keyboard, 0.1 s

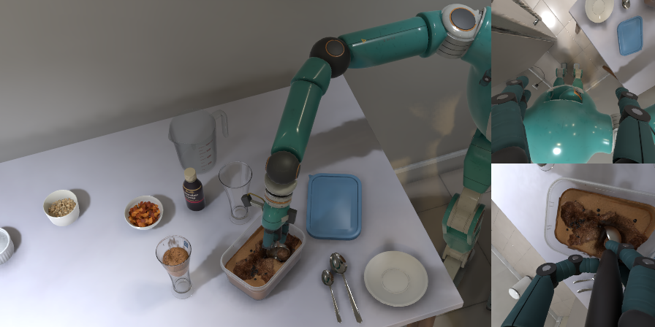R -39 1555 941, -16 94 -30, 36 33 87, 15, tips 0 24 116, 12 56 146, -12 56 146. L 487 1213 1090, 1 100 1, -88 0 47, 126, tips 0 75 145, 12 -74 147, -12 -74 147. Camera 2443, -5 79 61, 100 6 0

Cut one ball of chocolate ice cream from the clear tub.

R> d4 f1 s2 q4 x15
